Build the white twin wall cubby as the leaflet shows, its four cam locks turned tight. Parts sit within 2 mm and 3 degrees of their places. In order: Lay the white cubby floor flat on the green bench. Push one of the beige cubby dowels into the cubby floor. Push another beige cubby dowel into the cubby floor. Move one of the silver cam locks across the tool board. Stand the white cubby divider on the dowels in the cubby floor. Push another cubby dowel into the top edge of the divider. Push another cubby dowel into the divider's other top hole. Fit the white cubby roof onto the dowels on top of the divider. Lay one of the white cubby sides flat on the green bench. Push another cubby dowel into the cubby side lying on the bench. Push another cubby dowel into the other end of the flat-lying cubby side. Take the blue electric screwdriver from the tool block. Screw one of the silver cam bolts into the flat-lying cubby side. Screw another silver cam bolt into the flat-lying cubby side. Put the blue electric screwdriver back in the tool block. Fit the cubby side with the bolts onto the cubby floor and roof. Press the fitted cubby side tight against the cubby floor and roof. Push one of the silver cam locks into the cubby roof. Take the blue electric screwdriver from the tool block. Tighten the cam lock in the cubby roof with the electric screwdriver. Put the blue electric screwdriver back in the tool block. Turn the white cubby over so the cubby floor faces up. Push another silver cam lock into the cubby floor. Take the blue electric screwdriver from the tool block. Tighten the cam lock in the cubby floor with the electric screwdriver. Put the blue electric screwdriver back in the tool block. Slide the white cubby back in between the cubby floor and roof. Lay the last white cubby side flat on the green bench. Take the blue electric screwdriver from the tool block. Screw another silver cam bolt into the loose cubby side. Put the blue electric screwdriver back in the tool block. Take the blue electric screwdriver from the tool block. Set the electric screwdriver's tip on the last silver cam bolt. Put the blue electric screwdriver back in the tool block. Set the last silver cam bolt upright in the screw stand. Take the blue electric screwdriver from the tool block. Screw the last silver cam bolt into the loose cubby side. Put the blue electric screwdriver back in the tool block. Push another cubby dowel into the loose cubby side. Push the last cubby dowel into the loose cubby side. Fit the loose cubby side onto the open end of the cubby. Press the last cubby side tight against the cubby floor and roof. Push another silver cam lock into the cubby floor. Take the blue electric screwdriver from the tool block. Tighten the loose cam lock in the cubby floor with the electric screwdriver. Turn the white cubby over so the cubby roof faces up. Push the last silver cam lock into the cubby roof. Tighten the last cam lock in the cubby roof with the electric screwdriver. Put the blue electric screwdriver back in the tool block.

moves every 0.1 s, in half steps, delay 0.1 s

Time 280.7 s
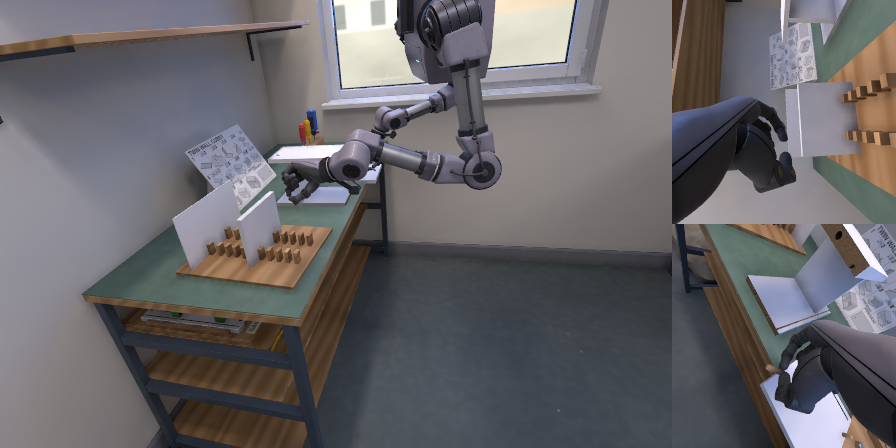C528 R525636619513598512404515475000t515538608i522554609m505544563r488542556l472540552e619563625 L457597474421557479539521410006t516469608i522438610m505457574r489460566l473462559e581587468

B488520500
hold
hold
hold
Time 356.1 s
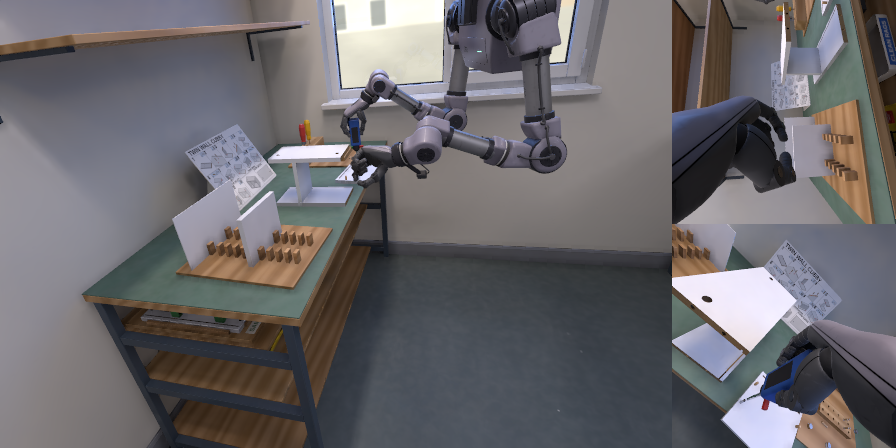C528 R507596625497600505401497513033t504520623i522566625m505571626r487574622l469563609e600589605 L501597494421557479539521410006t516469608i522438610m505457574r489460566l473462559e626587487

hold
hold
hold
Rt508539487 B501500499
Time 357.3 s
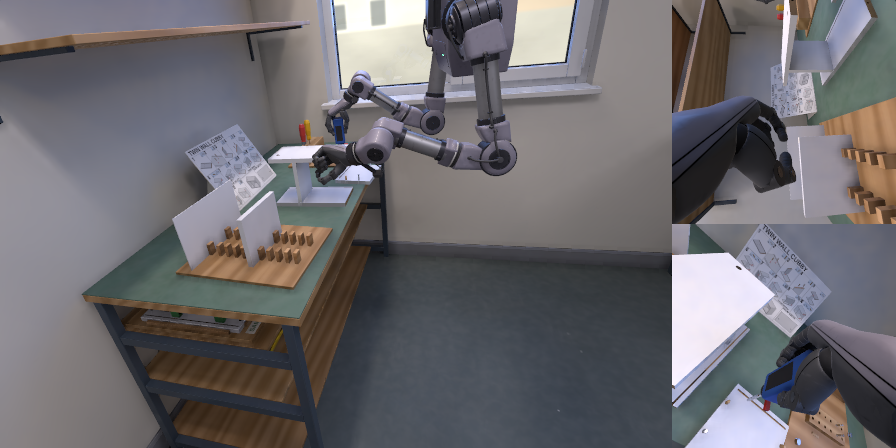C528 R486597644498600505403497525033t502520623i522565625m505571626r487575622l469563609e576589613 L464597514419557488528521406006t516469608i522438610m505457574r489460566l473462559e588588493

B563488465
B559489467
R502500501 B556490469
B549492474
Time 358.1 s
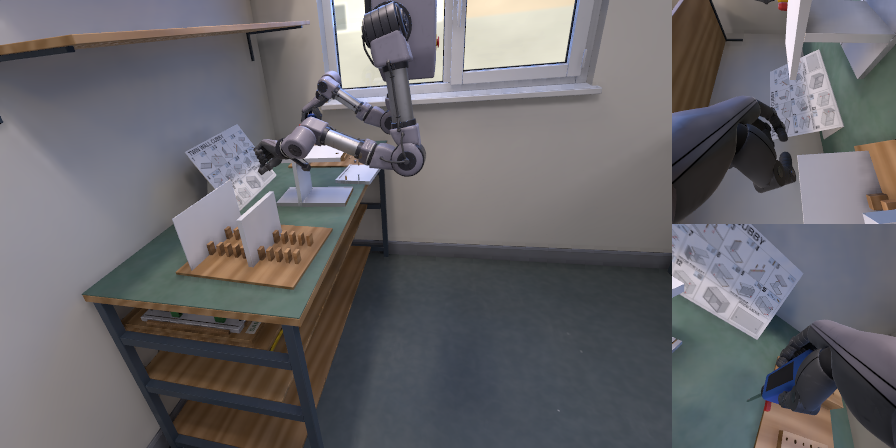C528 R461596671499600505408497539033t500521622i522565625m505571626r487576622l469563609e546589628 L421597546418557501514521403006t516469608i522438610m505457574r489460566l473462559e540588507

hold
hold
hold
Rt511539487m500485494
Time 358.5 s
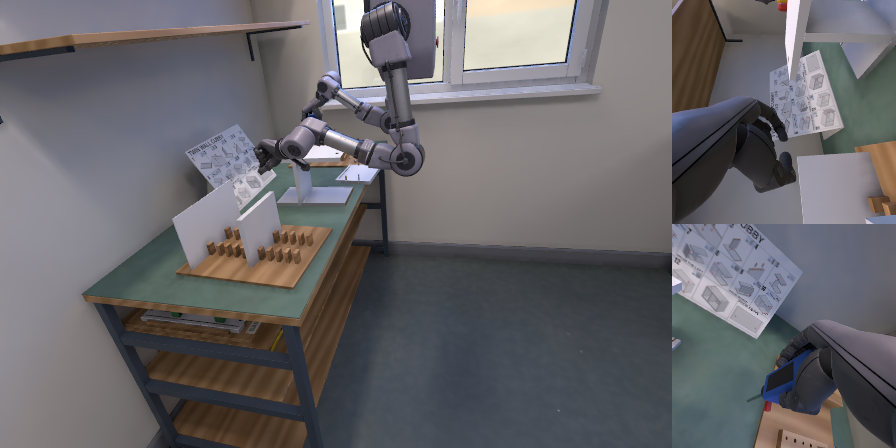C528 R462597671499600505408497539032t500521622i522565625m505571626r487576622l469563609e546589628 L422597545418557501514521403006t516469608i522438610m505457574r489460566l473462559e541587507

hold
hold
R469486524501496507500
R437474548501492513500
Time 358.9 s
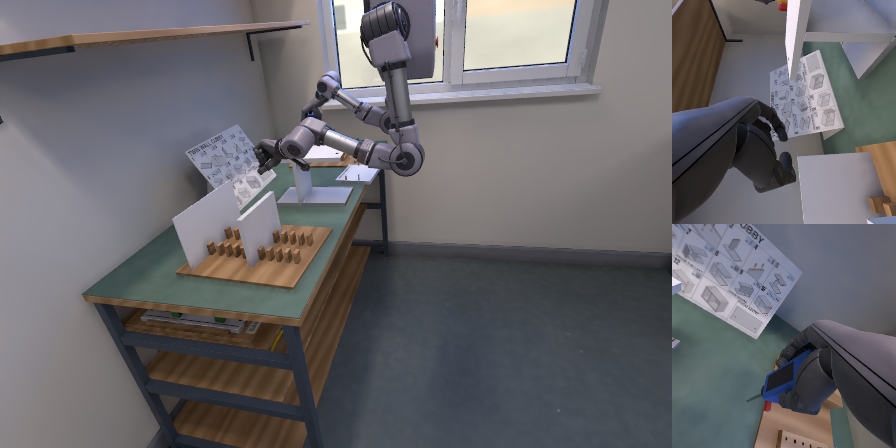C528 R459596672497600505407495538033t500520622i522565625m505571626r487576622l469563609e545589631 L422597545418557500514521403006t516469608i522438610m505457574r489460566l473462559e540587507

R424466564499492517500
R428464565499492517500
R436462565499494517500t512539487
R439458568499496517500
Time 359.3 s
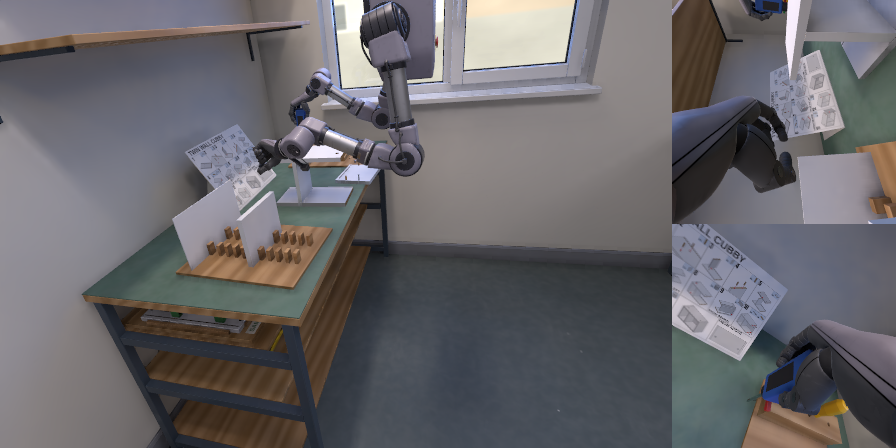C528 R443589686485599504407484532033t500520622i522565625m505571626r487576622l469563609e538585651 L422597545418557501514521403006t516469608i522438610m505457574r489460566l473462559e540587507

R445452570498498516500
R450450574498498516500
R460450576496500516500
R468448582497502514500
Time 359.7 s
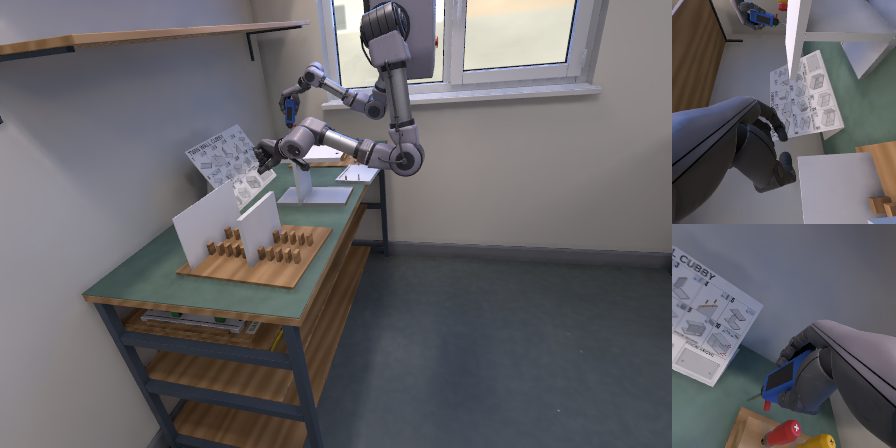C528 R432579701474597501409475532033t501520622i522565625m505571626r487575622l469563609e534577669 L421597545418557501514521403006t516469608i522438610m505457574r489460566l473462559e540587507

R477448586497504512500
R485448589495504511500
R496456589497504507500
R508462592498506504500
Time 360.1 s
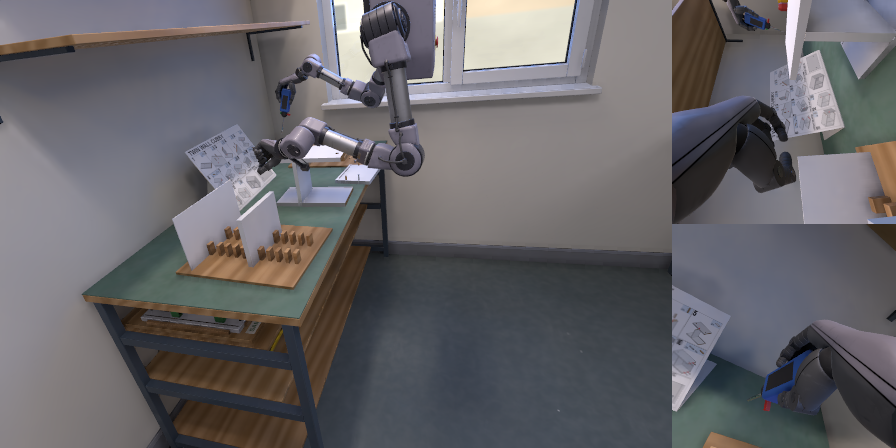C528 R428569720467594498411470535033t501520622i522565625m505571626r487575622l469563609e533567684 L422597546418557501514521403006t516469608i522438610m505457574r489460566l473462559e540587507

R523472592501508498500
R534484590503508493500
R543500580503506488500
R550514568504504484500
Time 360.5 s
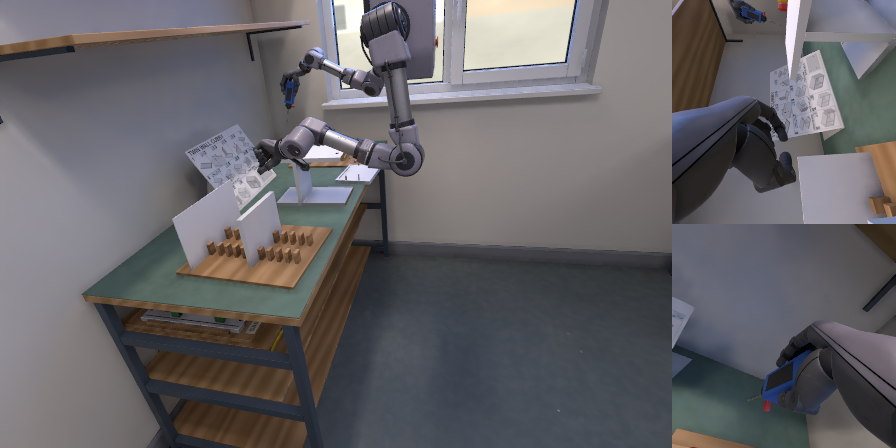C528 R435566739472596500412474539033t501520622i522565625m505571626r487575622l469563609e537558695 L422597546418557501514521403006t516469608i522438610m505457574r489460566l473462559e540587507

R555532555507502477500
R562546545507500473500
R559554535507500473500
R554556531509500473500
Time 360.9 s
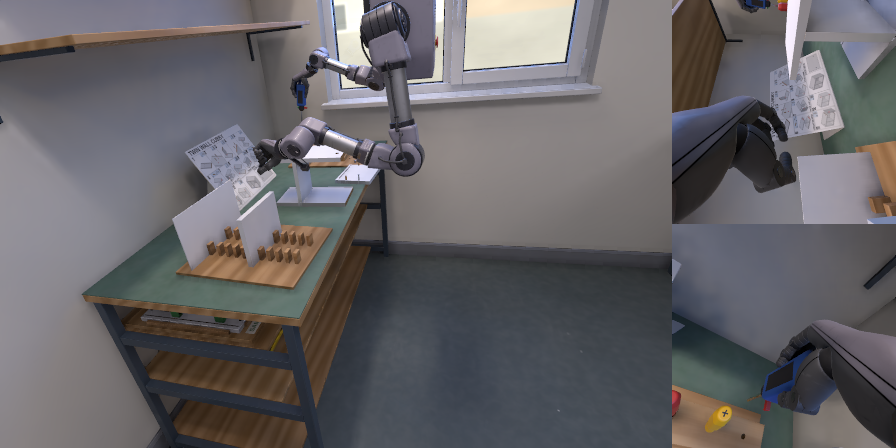C528 R448575749489599505409488539033t501520622i522565625m505571626r487575622l469563609e542555699 L422597546418557501514521403006t516469608i522438610m505457574r489460566l473462559e540587507

R534550518505500483500
R514542508501500492500
R504526502
R502512501
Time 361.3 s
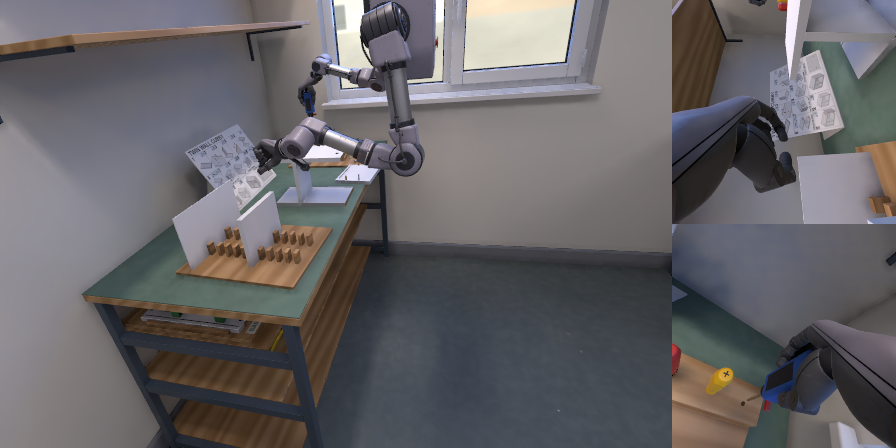C528 R453584752497600507408495538033t501520622i522565625m505571626r487575622l469563609e543557698 L422597545418557501514521403006t516469608i522438610m505457574r489460566l473462559e540587507

R499504502
hold
hold
hold
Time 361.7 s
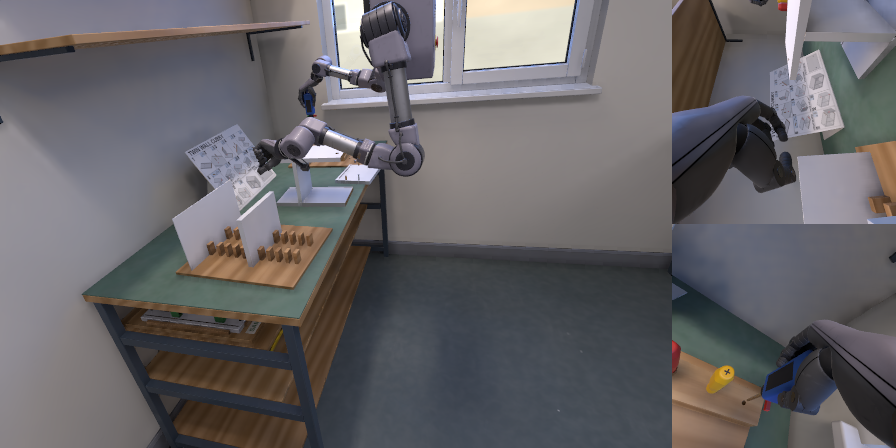C528 R453585752497600507408495539033t501520622i522565625m505571626r487575622l469563609e543557698 L422597545418557501514521403006t516469608i522438610m505457574r489460566l473462559e540587507

R500498500
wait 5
R502496501
hold
hold
hold
R499510502
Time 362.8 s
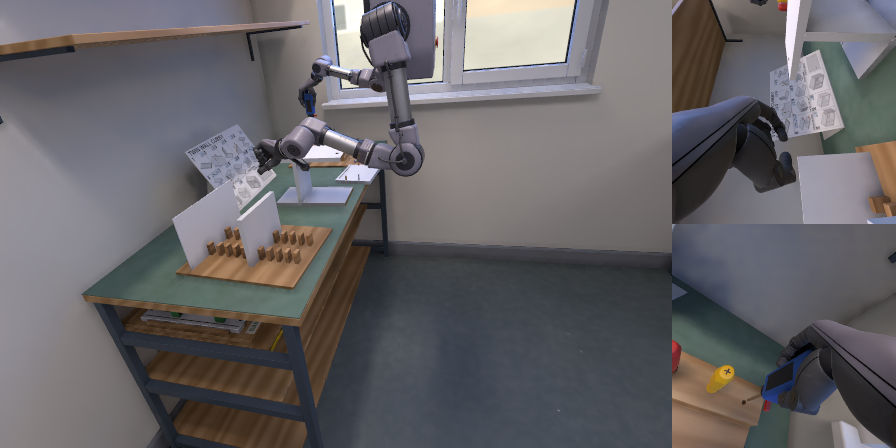C528 R453585752497600507408495538033t501520622i522565625m505571626r487575622l469563609e544557698 L421597545418557501514521403006t516469608i522438610m505457574r489460566l473462559e540587507

R501520503
R501526503
R502522505
R500516504
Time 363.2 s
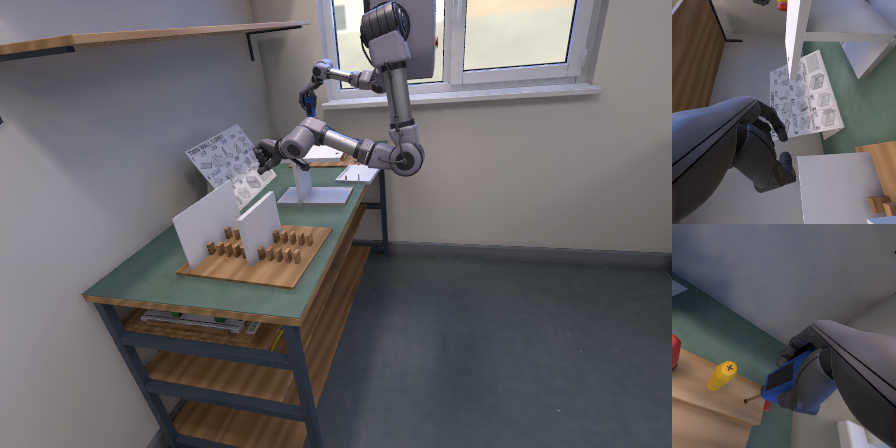C528 R453590753497600507408495538033t501520622i522565625m505571626r487575622l469563609e543558697 L422597545418557501514521403006t516469608i522438610m505457574r489460566l473462559e540587507

R499512502
R500510500
R500508500
R500504500
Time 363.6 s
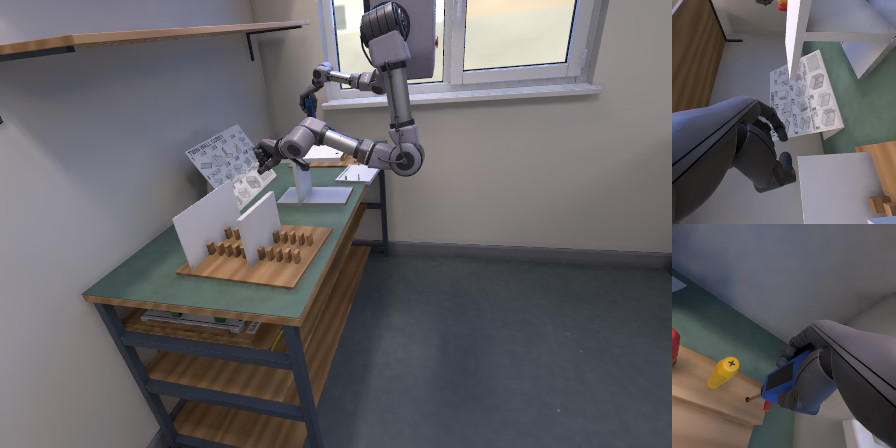C528 R453593753497600507408495539033t501520622i522565625m505571626r487575622l469563609e543559696 L422597545418557501514521403006t516469608i522438610m505457574r489460566l473462559e540587507

hold
hold
hold
hold
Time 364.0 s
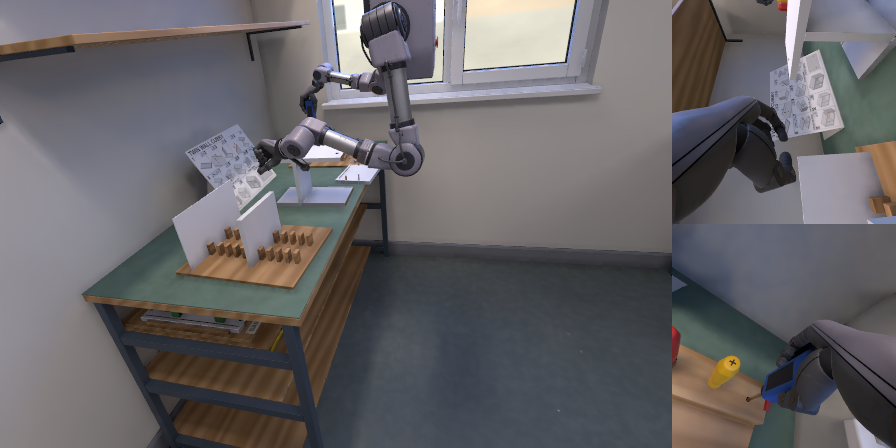C528 R453593753497600507408495539033t501520622i522565625m505571626r487575622l469563609e543559696 L422597545418557501514521403006t516469608i522438610m505457574r489460566l473462559e540587507

hold
hold
R499514502
R499532502
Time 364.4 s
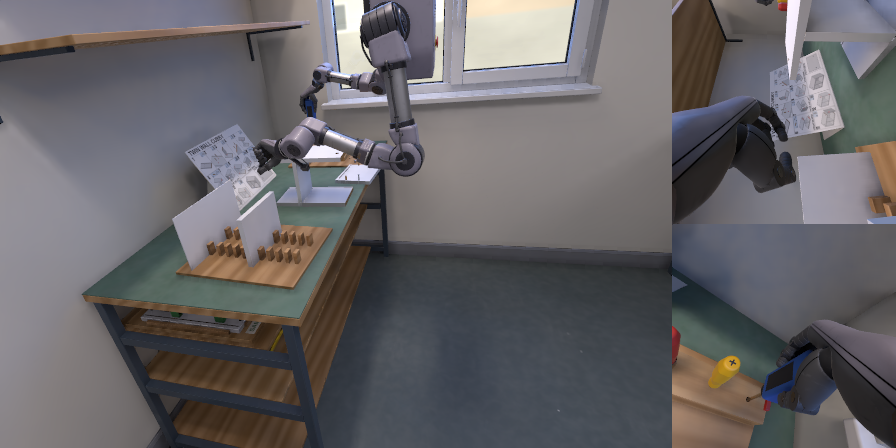C528 R453595753497600507408495539033t501520622i522565625m505571626r487575622l469563609e543560695 L421597546418557501514521403006t516469608i522438610m505457574r489460566l473462559e540587507

R500542500
R500542500
R500542500
R500538500
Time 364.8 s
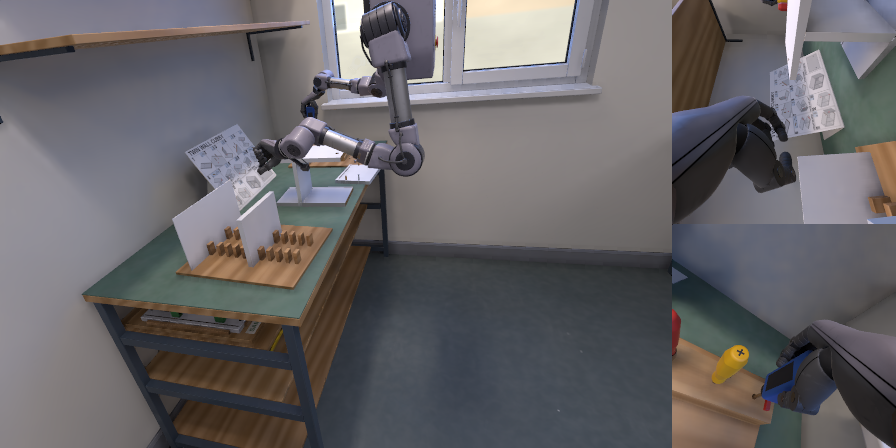C528 R453604753497600507408495538033t501520622i522565625m505571626r487575622l469563609e542562692 L422597546418557501514521403006t516469608i522438610m505457574r489460566l473462559e540587507

R500522500
hold
hold
hold
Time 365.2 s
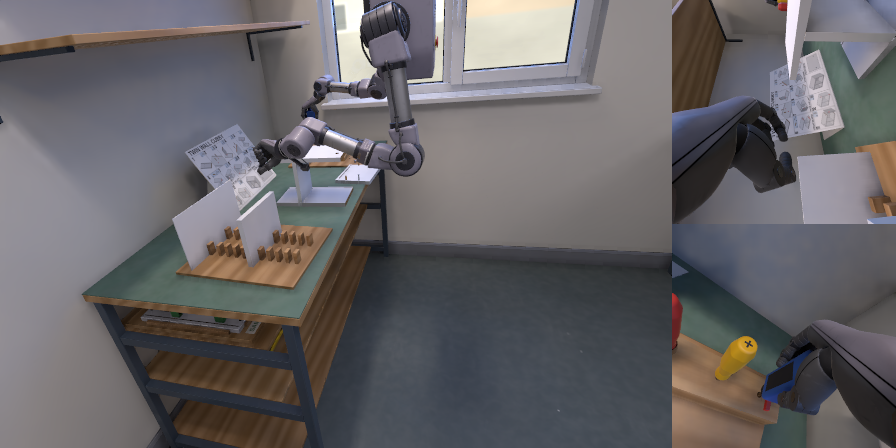C528 R453607753497600507408495539033t501520622i522565625m505571626r487575622l469563609e541563691 L422597546418557501514521403006t516469608i522438610m505457574r489460566l473462559e540587507

Rt511539487i498480492m500486495
Rt511538488i499481493
R499498502t505519497i499491497m500493498r500497499
Rt499500500i500500501m500499500r500501500
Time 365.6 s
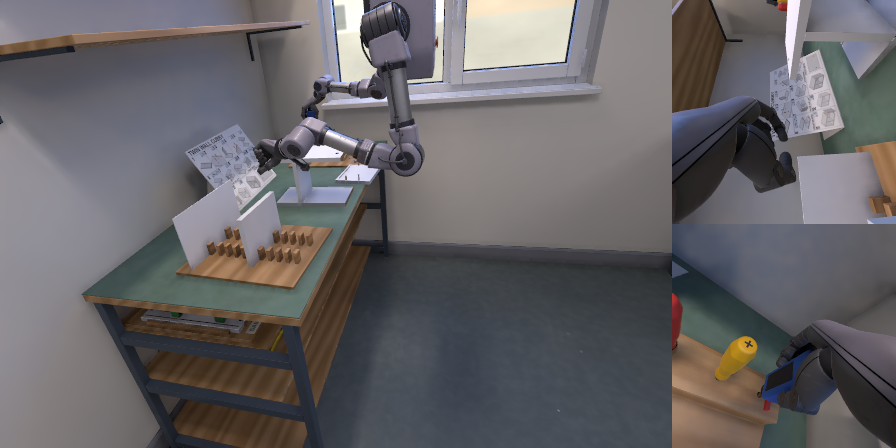C528 R453607753497600507408495539033t502520623i522565625m505571626r487575622l469563609e541563691 L422597545418557501514521403006t516469608i522438610m505457574r489460566l473462559e540587507

Rt499500500i500501500m500501500l500501500
R500498500t500500499r500502500
Ri500501499m500501499l500502500
Rt500500499i500501500m500502500r500502500l499502500
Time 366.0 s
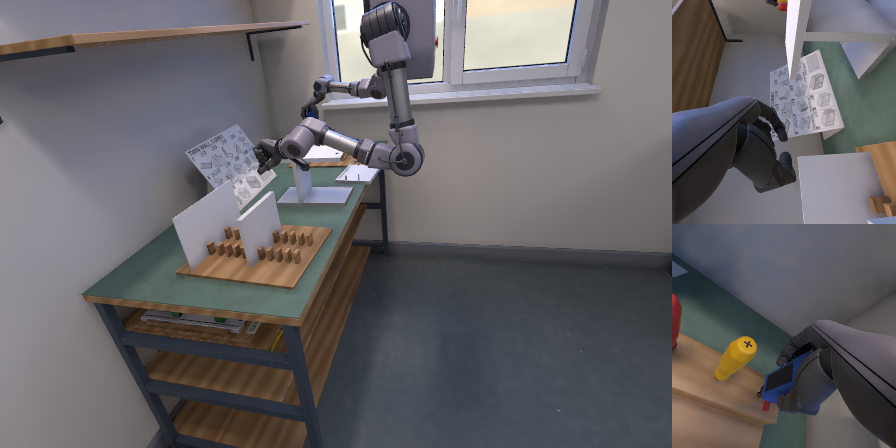C528 R453607753497600507408495538038t501517622i522567625m505573626r487577622l468564609e541563691 L421597546418557501514521403006t516469608i522438610m505457574r489460566l473462559e540587507

Rt502496500i501506500m500505500r500505500l499506500
Rt509494501i501511500m500507499r499508500l498511500
Rt511494502i501513500m500509499r499510500l497512500
Rt510493502i501512501m500510500r499510500l497515500
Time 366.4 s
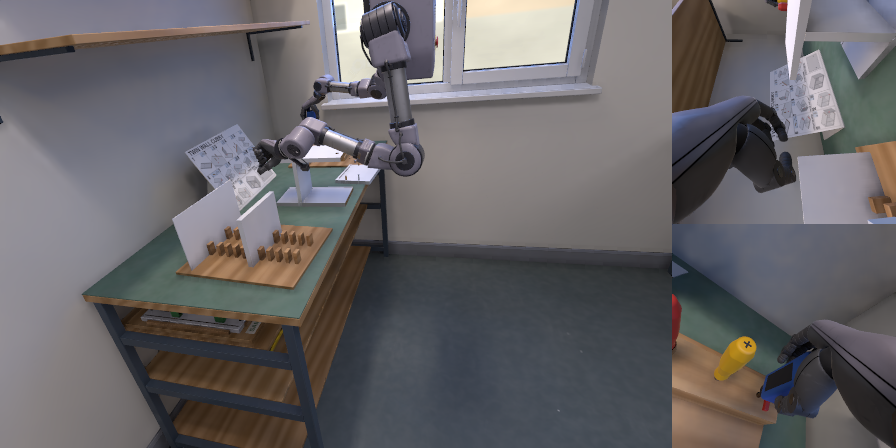C528 R453607753497600507408495538051t508512623i523577625m505580625r486584622l466575609e541563691 L421597546418557501514521403006t516469608i522438610m505457574r489460566l473462559e540587507

Rt506494501i501509500m500508500r499508500l497512500
Rm500504500r500504500
Rt502499500r500500499
Ri500501500r500498500
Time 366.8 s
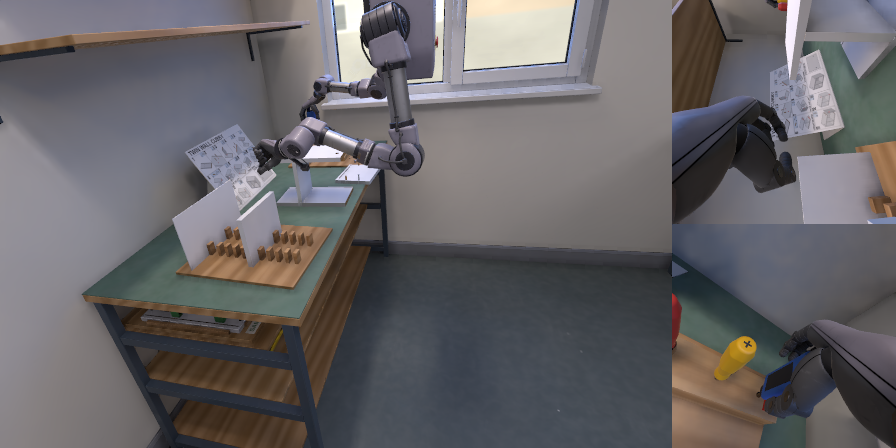C528 R453607753497600507408495539065t515507624i524586625m505587625r485590622l464587609e541563691 L421597546418557501514521403006t516469608i522438610m505457574r489460566l473462559e540587507

Rr500497500
hold
Rr500497500
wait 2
R500482500
R500454500
R499434502
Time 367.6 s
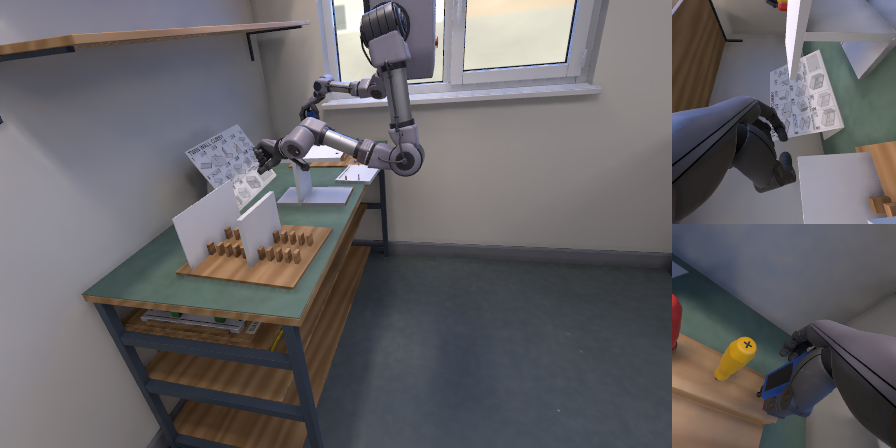C528 R453604753497600507408495539065t515507624i524586625m505587625r486587622l464587609e542562693 L421597545418557501514521403006t516469608i522438610m505457574r489460566l473462559e540587507

R499428502
R500434500
R500440500
R500454500
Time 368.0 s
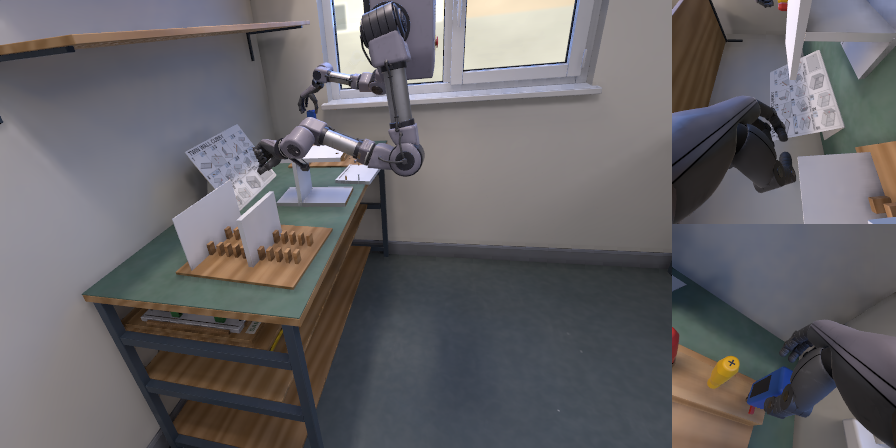C528 R453590753497600508408495539065t515507624i524586625m505587625r486587622l464587609e544558697 L421597546418557501514521403006t516469608i522438610m505457574r489460566l473462559e540587507

R500470500
R500486500
hold
R500500500
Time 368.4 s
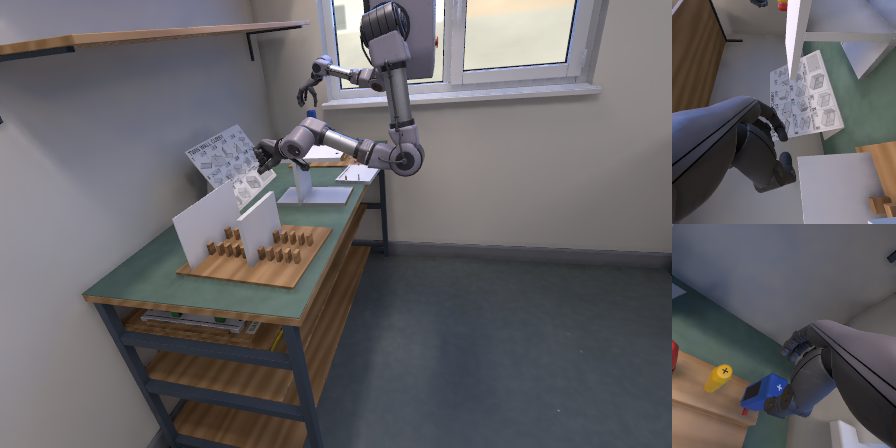C528 R453584753497600507408495539065t515507624i524586625m505587625r486587622l464587609e543556698 L421597546418557501514521403006t516469608i522438610m505457574r489460566l473462559e540587507

hold
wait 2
B497503502
B490509508
B480518516
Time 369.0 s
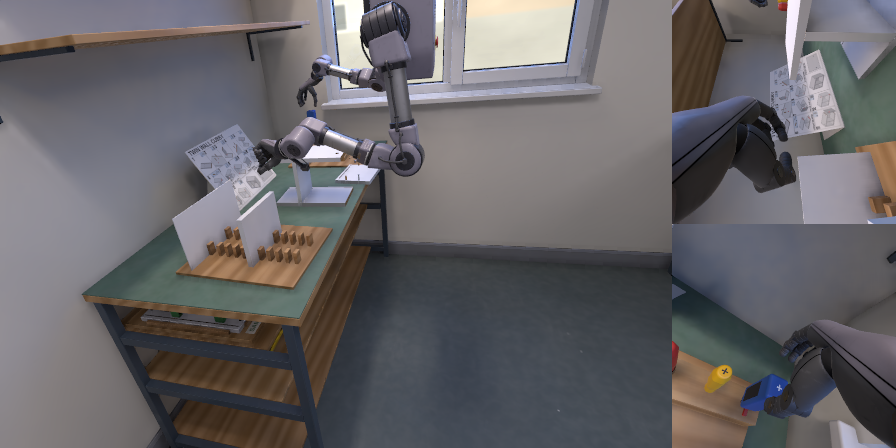C528 R453584752497600507408495538065t515507624i524586625m505587625r486587622l464587609e544556696 L422597545418557500515522403006t516469608i522438610m505457574r489460566l473462559e542588505

B471526524
B463533531
B457538535
B454541537
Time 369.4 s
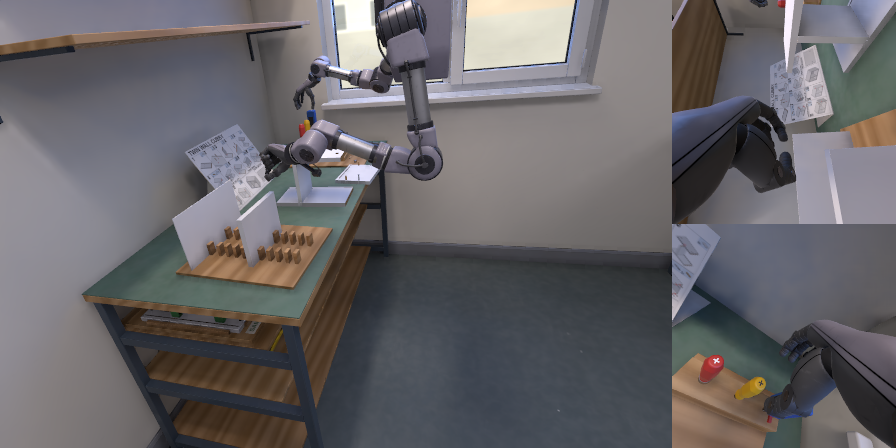C528 R449584729497600507405495531065t515507624i524586625m505587625r486587622l464587609e544556678 L435597520418557494522521405006t516469608i522438610m505457574r489460566l473462559e560587488

B453542538
B453541539
B455538537
B461534532
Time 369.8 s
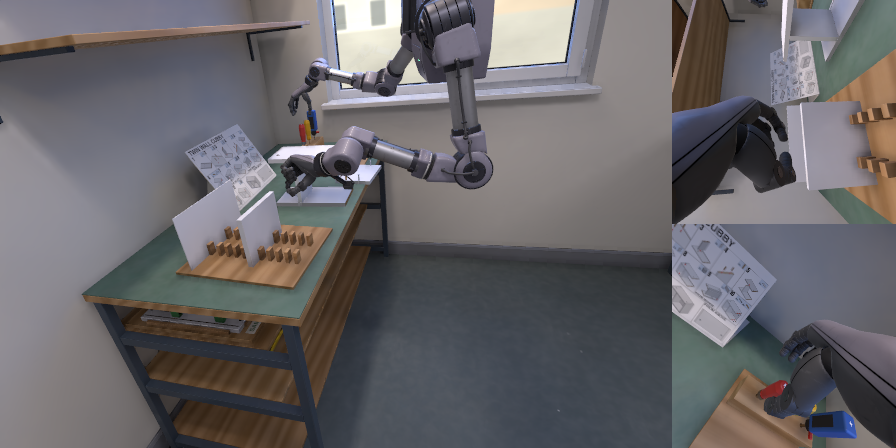C528 R448585694496600506402495520065t515507624i524586625m505587625r486587622l464587609e548557655 L458597484419557485533521408006t516469608i522438610m505457574r489460566l473462559e585587467

B468529526
B477521519
B487512511
hold
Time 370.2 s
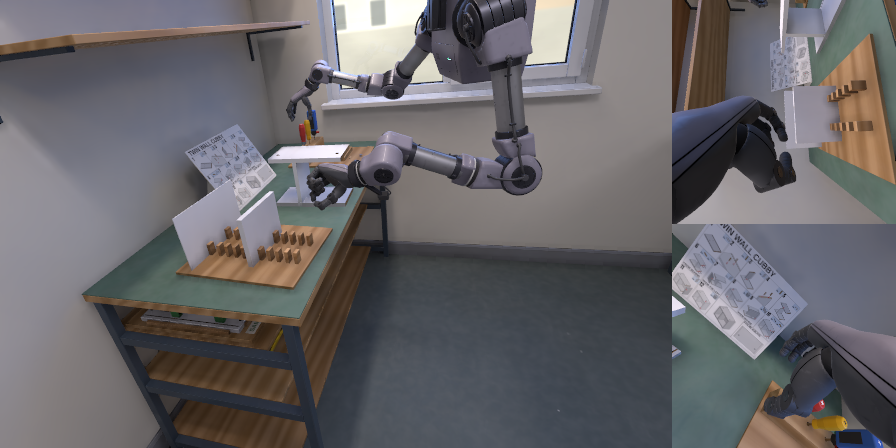C528 R450585672496600506401495513065t515507624i524586625m505587625r486587622l464587609e551557643 L474597463421557479539521410006t516469608i522438610m505457574r489460566l473462559e599587457

hold
hold
hold
hold
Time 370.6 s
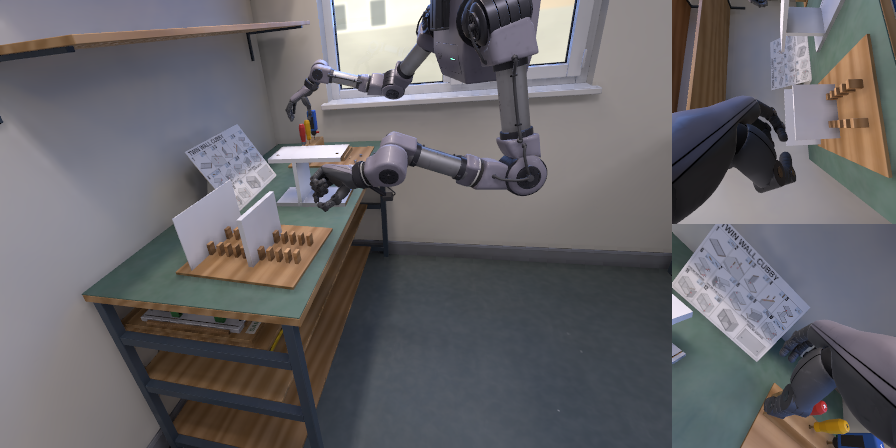C528 R450584672495600506401495513065t515507624i524586625m505587625r486587622l464587609e551556643 L474597464421557479539521411006t516469608i522438610m505457574r489460566l473462559e599587458

hold
hold
R516508493510490496500t500503500i500497500m500497500r500498500l501497500
R531516487521480491500t500507500i499493500m500494500r501494500l501494500
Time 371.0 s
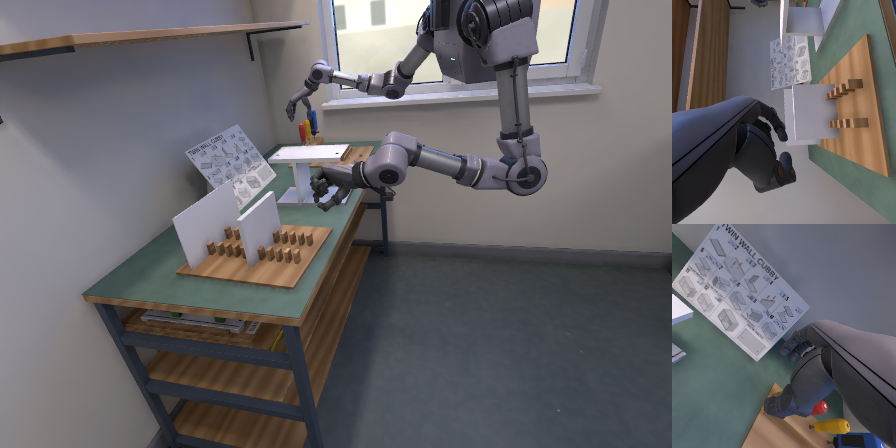C528 R451585671496600509401495510064t515507624i524586625m505587625r486587622l464586610e553557643 L474597464421557479539521411006t516469608i522438610m505457574r489460566l473462559e599587458

R539520484524476488500t500510500i499490500m500491500r501491500l502491500
R537518483524474488500t500511500i499489500m500489500r501489500l502491500
R537518483524474488500t500501500i500499500m500499500r501494500l501495500
R537520485524476490500t501510499i500495500m500498500r501494500l501496500
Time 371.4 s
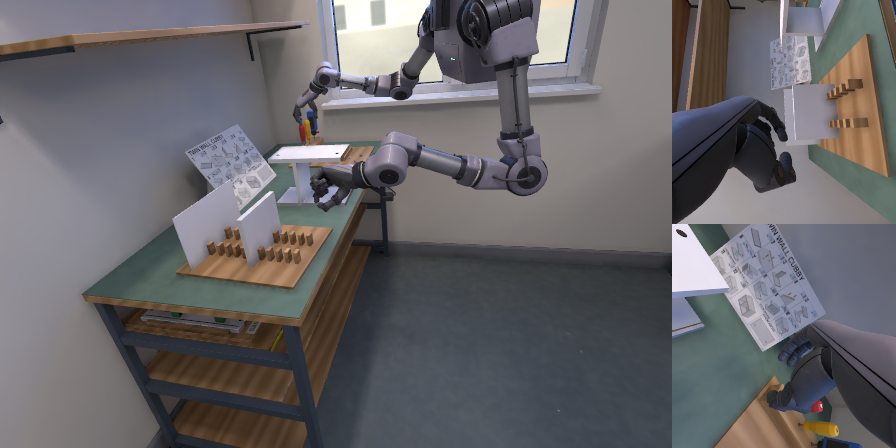C528 R459589669501596527400503491043t515518624i523575625m505576625r487576622l466576610e560559645 L474597463421557479539521411006t516469608i522438610m505457574r489460566l473462559e599587458

R537520485524476490500t500499500i500499500m500498500r500498500l500499500
R537520483524474488500t500503500i500495500m500495500r500497500l501497500
R538520486524476488500t500501501m500495500
R538520486524476488500t501513498i499493499m500497499
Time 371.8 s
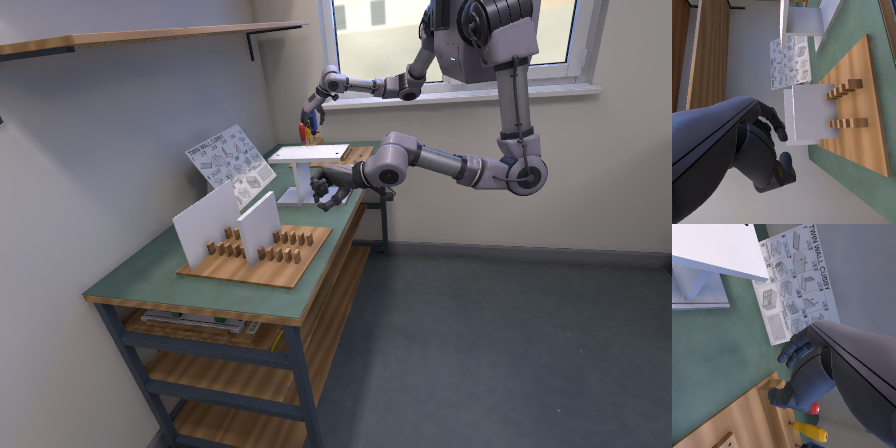C528 R467593666501589545404514474038t515520624i523572625m505573625r487573622l467573610e568561645 L474597463421557479539521411006t516469608i522438610m505457574r489460566l473462559e599587458

R539520484524476488500t500500501i500499500m500499500
R539522484524474488500t500499500i500501500m500499500
R539522484524474488500
R538520486524476488500
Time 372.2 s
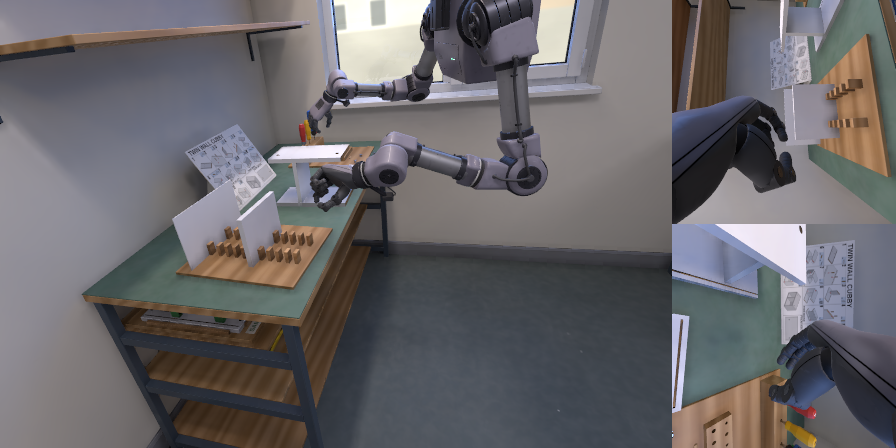C528 R476597663498579561412528461034t515522624i523571625m505572625r487572622l467572610e577562645 L474597463421557479539521411006t516469608i522438610m505457574r489460566l473462559e599587458

R538520486524476488500
R539522484524476488500
R541522484524476488500
R540522486524476490500
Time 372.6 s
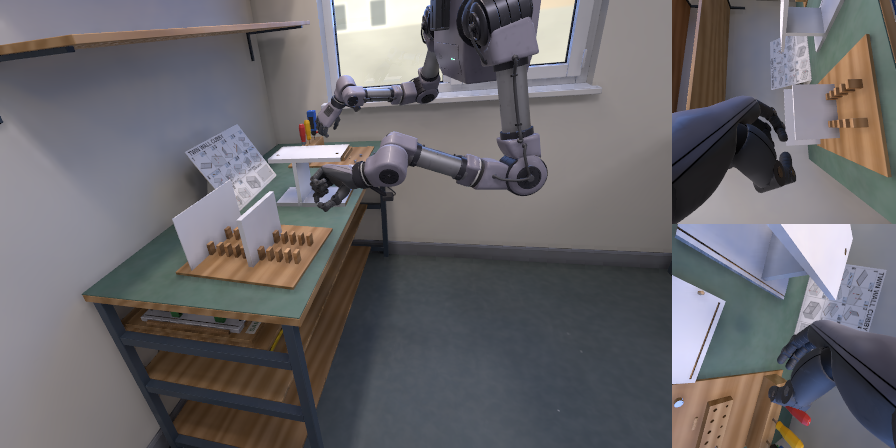C528 R484601661492567573423543452034t515522624i523572625m505571625r487572622l467572610e585565643 L474597463421557479539521411006t516469608i522438610m505457574r489460566l473462559e599587458

R540520486524474490500
R540520486524476488500
R540522486524476488500
R541522484524476488500
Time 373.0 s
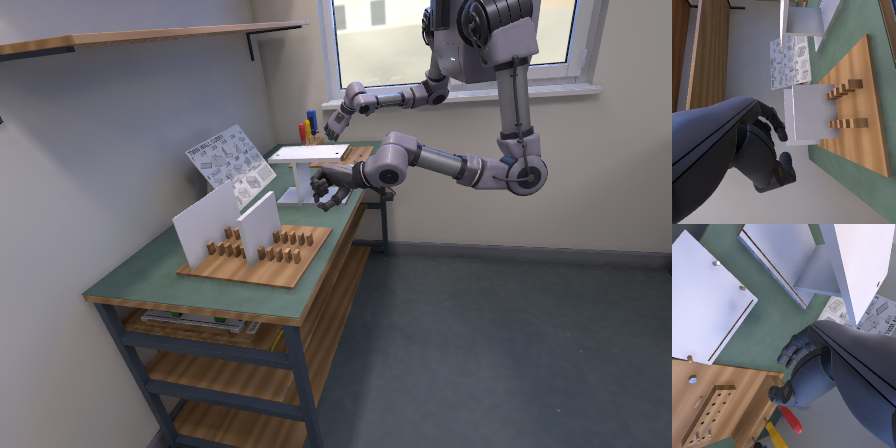C528 R492605658481554582436557448035t515522624i523572625m505571625r487572622l467572610e594567639 L474597463421557479539521411006t516469608i522438610m505457574r489460566l473462559e599587458

R540522486524476488500
R540522488524474488500
R541522489524474488500
R542520487526476489500
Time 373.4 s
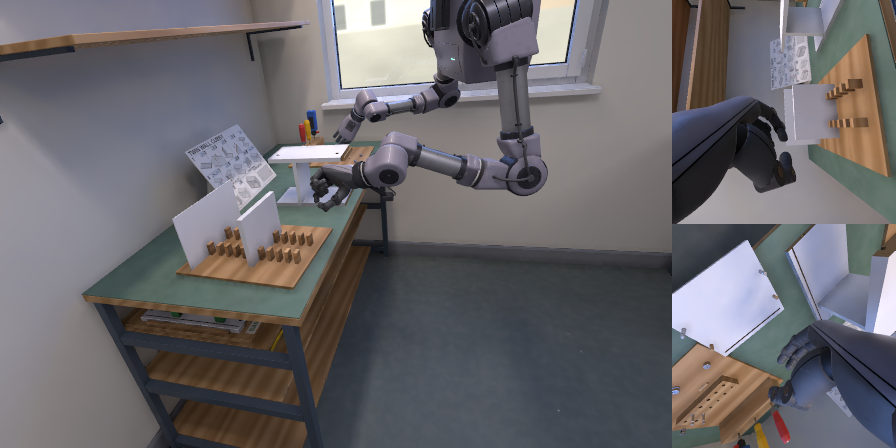C528 R501609655469541586452571449035t515522624i523572625m505571625r487572622l467572610e604569634 L474597463421557479539521411006t516469608i522438610m505457574r489460566l473462559e599587458

R542522487525476491500
R540522486524476490500
R541520489524476488500
R541520489524474488500
